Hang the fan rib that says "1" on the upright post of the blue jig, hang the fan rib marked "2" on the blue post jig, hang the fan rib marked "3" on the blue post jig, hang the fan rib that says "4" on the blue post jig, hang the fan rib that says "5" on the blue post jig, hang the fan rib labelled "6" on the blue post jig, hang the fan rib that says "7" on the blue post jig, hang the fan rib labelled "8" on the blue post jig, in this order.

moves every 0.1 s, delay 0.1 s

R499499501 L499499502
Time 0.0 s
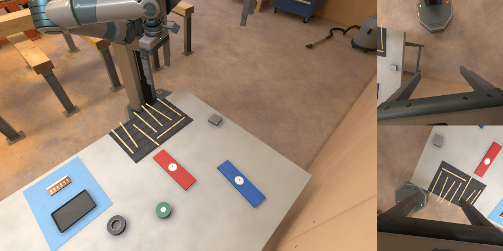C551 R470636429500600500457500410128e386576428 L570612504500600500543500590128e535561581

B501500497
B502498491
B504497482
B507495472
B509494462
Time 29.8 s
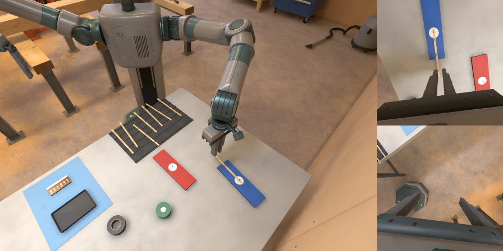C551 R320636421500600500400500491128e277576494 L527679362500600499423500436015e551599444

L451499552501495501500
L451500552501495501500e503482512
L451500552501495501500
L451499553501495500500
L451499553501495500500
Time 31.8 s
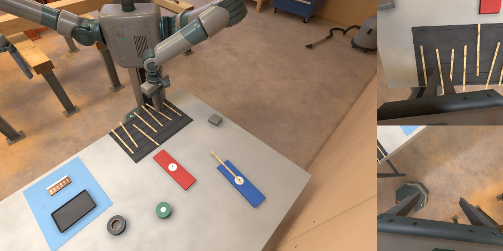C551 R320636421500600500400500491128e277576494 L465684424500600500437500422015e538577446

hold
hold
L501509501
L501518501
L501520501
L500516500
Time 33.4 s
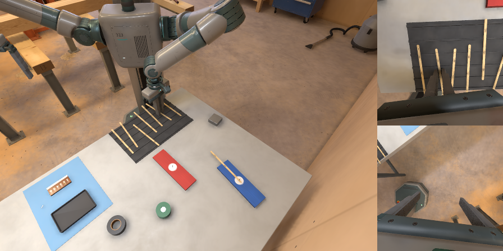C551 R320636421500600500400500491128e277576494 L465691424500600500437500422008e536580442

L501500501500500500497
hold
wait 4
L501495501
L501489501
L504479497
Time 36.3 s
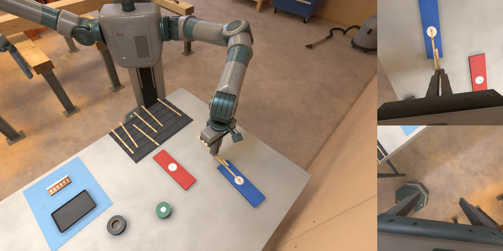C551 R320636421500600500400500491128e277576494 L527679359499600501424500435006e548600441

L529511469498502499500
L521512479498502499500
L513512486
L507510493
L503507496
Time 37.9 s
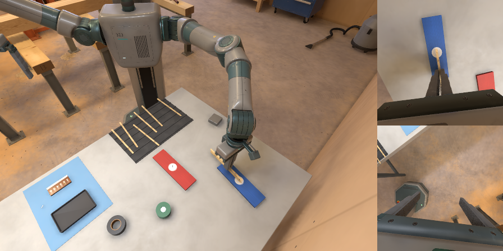C551 R320636421500600500400500491128e277576494 L541686348500600500421500438006e541611433

L501503502
L501502502
hold
L500500502
L499500501
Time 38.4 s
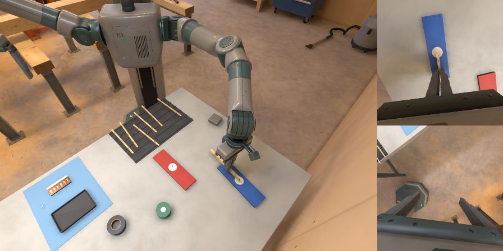C551 R320636421500600500400500491128e277576494 L541687348500600500421500438006e542611433

L499500500
L500500500
L501499500
L501500501
L501500502
hold
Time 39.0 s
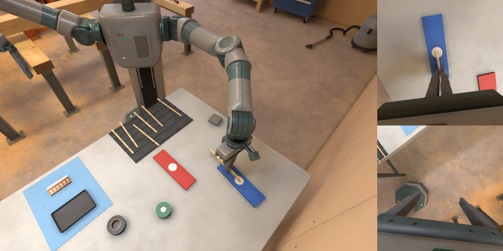C551 R320636421500600500400500491128e277576494 L541687348500600500421500438006e542611433

hold
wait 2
L500501502
L500503501
hold
L501503501
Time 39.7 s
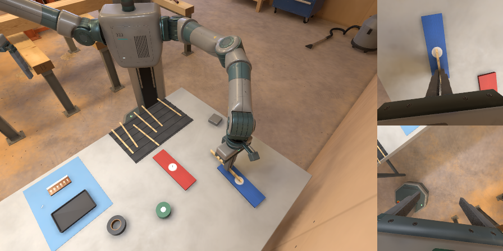C551 R320636421500600500400500491128e277576494 L541688348500600500421500438006e542612433

hold
L501501502500500500509
hold
hold
L500499501
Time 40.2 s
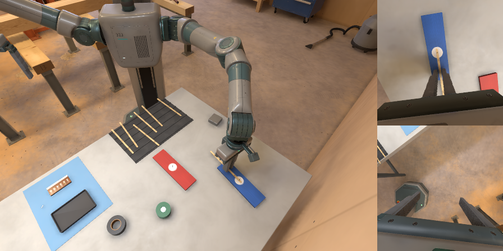C551 R320636421500600500400500491128e277576494 L541689348500600500421500438015e542612433

hold
hold
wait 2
L500494502
L499488503
L495480506
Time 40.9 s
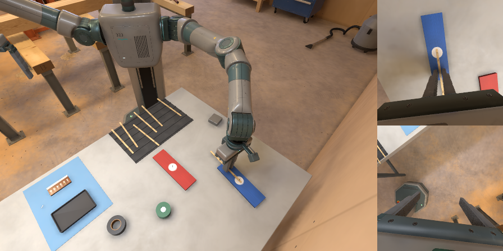C551 R320636421500600500400500491128e277576494 L541689348500600500421500438015e542612433

L489475511
L478476520
L468479529
L458485538500499500500e517472521
L452490544e516473521
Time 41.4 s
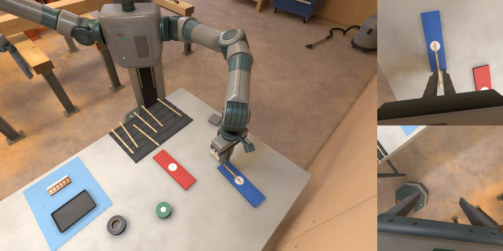C551 R320636421500600500400500491128e277576494 L535681352500600499421500438015e546605437

L447494547501499501500
L445497549501499501500
L445499549501499501500
L445499549
L445500549501499501500
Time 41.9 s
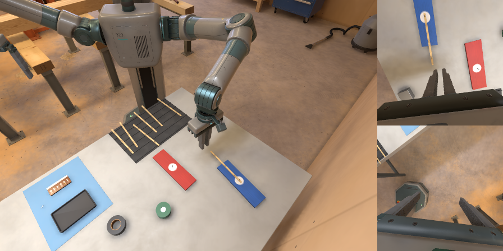C551 R320636421500600500400500491128e277576494 L515679369501600499422500437015e551595445

L445499549501498501500e493483503
L445500549e490482501
L445500549
L445500549
L445500548501499501500
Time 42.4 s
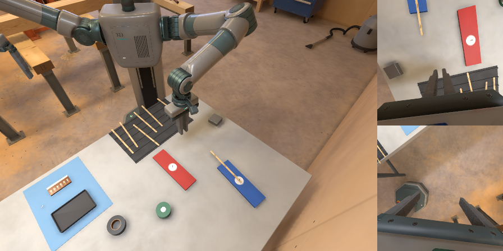C551 R320636421500600500400500491128e277576494 L493679387500600499423500436015e549587448

L445500548
L446500548
L449501546501499500500
L454503542e469485489
L460506535
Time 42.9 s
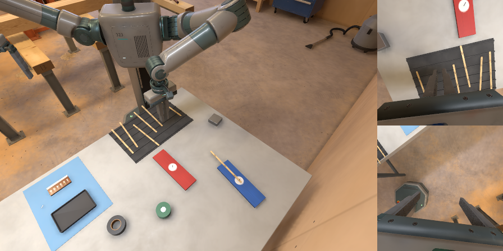C551 R320636421500600500400500491128e277576494 L472679406500600499424500435015e541581445

L468509529500499501500
L477511521
L486511515
L492509509
L496507505
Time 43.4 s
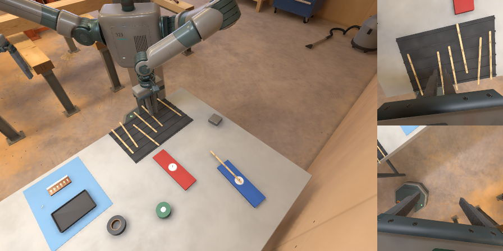C551 R320636421500600500400500491128e277576494 L459682416500600499425500434015e531578441

hold
hold
L501500501
hold
hold
L501510501
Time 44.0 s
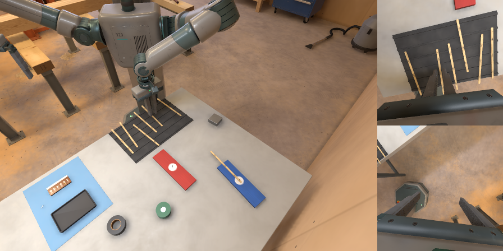C551 R320636421500600500400500491128e277576494 L458684417500600500425500434015e531579440

L500519501
L500521501
L500517500
L501510500
L501506501
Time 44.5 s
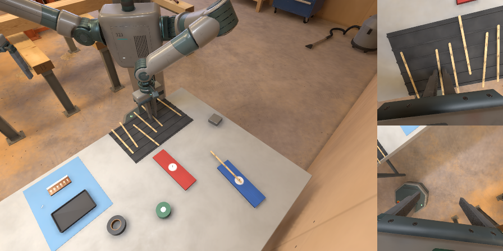C551 R320636421500600500400500491128e277576494 L458690417500600500425500434015e530582438

hold
hold
hold
L501500501500500500497
hold
L501500501500500500497
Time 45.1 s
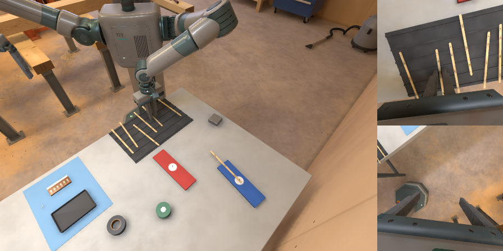C551 R320636421500600500400500491128e277576494 L458691417500600500425500434012e529583437

L501500501500500500497
hold
L501500501500500500497
hold
hold
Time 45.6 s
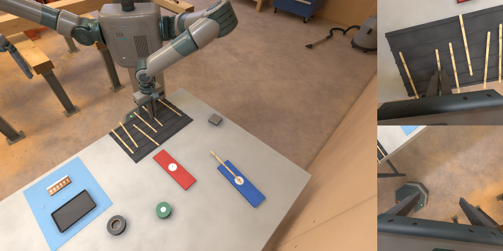C551 R320636421500600500400500491128e277576494 L458691417500600500425500434006e529583437

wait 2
L500495500
L501489500
L504479497
L510472493
L520470484
L531472475e524496516
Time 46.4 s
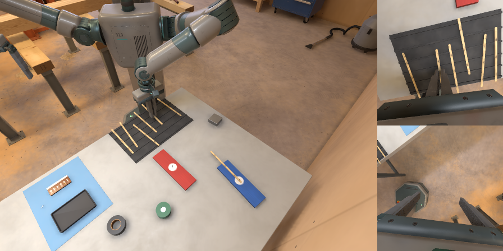C551 R320636421500600500400500491128e277576494 L459687416500600500425500434006e531581439

L542479465500501500500e528504515
L549486459e529510513
L554492455e528515510
L556496453500501500500e525517507
L556498452
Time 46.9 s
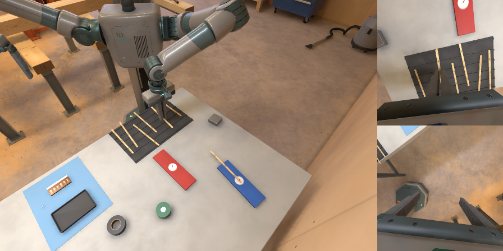C551 R320636421500600500400500491128e277576494 L474679403500600500424500435006e542582445

L556499453
L556500453499501500500
L557500453
L557500453499502499500
L557499452
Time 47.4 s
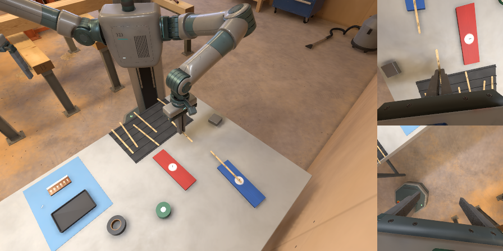C551 R320636421500600500400500491128e277576494 L496679384499600501423500436006e549589447

L556500452
L556499452499501499500
L556500452
L555500453499501500500
L552502455
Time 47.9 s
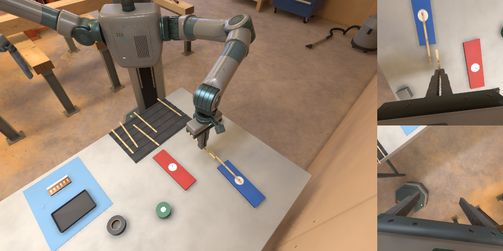C551 R320636421500600500400500491128e277576494 L518679365499600501422500437006e549597443

L547505459499501499500
L540509466499501499500
L532511472
L522513481
L514513488
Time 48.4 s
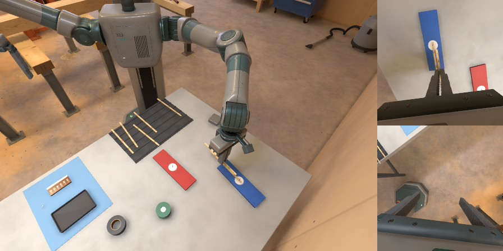C551 R320636421500600500400500491128e277576494 L536681349499600501422500438006e542607434

L507511494
L504507497
L502504499
hold
L500500501
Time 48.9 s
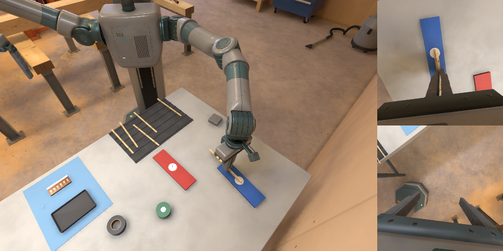C551 R320636421500600500400500491128e277576494 L539685346500600500422500438006e539612431

hold
hold
hold
L503501504
L505502506
L506503506
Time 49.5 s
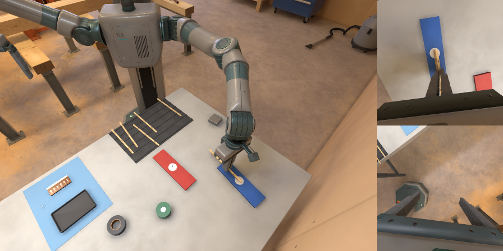C551 R320636421500600500400500491128e277576494 L539685346500600500422500438006e539612431

L505503505
L503503503
L501503503
L501502502
L501502503
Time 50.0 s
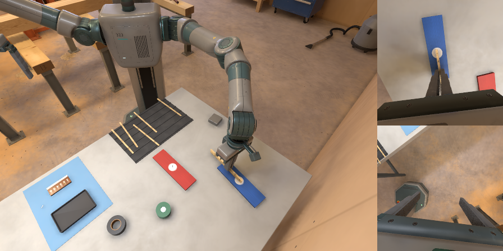C551 R320636421500600500400500491128e277576494 L541687347500600500422500438006e541612432

hold
L500500502
hold
L499500500
L500500500
L501500500
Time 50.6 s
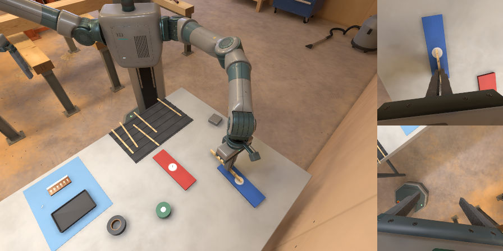C551 R320636421500600500400500491128e277576494 L541687347500600500422500438006e541612433

L501499501
L501500502
hold
hold
hold
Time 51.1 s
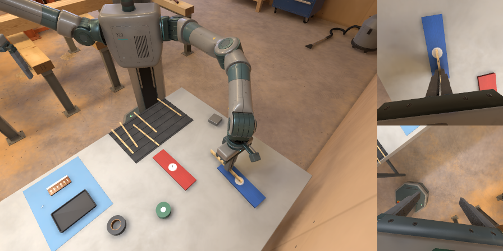C551 R320636421500600500400500491128e277576494 L541688347500600500421500438006e541613432

L500499502
hold
L500500502
L500501502
L500502502
L500502502
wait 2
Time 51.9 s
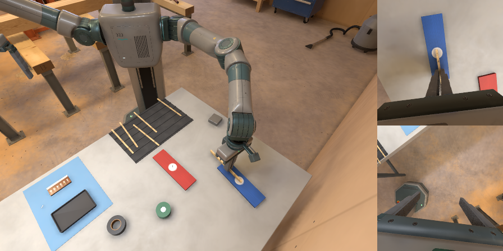C551 R320636421500600500400500491128e277576494 L541689347500600500422500438006e541613433

L501500501500500500509
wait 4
L500499502
hold
hold
hold
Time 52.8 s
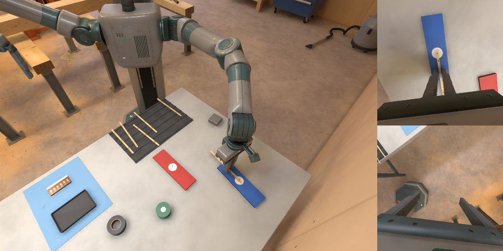C551 R320636421500600500400500491128e277576494 L541689347500600500422500438015e541613432

L500494501
L499488502
L493481504
L485476507e498482503
L471476511e499477505
L458479515500499500500
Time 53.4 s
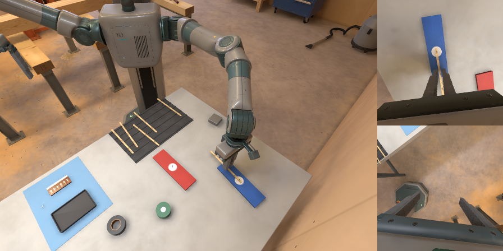C551 R320636421500600500400500491128e277576494 L539684348500600500422500438015e542610433

L445485519
L438491521500498500500
L433495523
L431497524500498501500
L430498524500498501500
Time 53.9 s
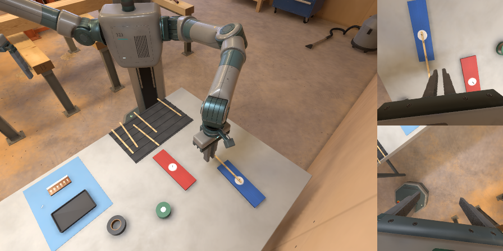C551 R320636421500600500400500491128e277576494 L519679354501600500423500437015e541600436

L430499524e480485494
L430499524501498501500
L431499524
L431500524501498501500
L431500524500498501500
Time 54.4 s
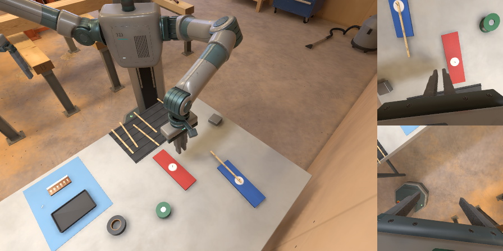C551 R320636421500600500400500491128e277576494 L491679363500600500424500435015e535594434

L431499524
L430498524500498500500
L430499524e458490489
L431499524500498500500e455491489
L431500524e454492490
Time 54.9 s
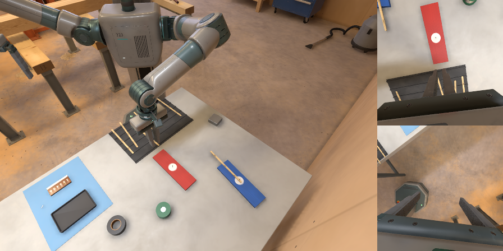C551 R320636421500600500400500491128e277576494 L464679371501600500426500433015e521589430

L432500523500498501500e453495490
L435501522e454497491
L441503520e456499492
L450506517500499501500
L460509514
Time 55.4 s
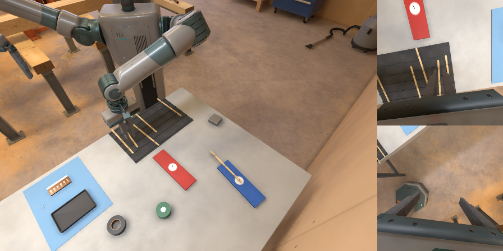C551 R320636421500600500400500491128e277576494 L437679379500600500427500431015e504586427

L471511511
L481511508
L490509505
L496506503
hold
